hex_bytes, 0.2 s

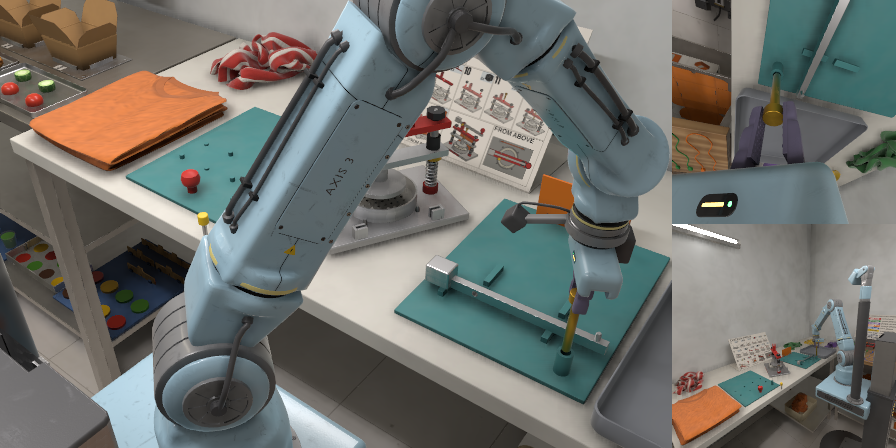R 288 590 662, -3 100 1, 14 -1 99, 21. Base. Camera 1580, -1 59 81, 100 2 0

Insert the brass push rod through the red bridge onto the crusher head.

88E8B7722800800800FFF800800800
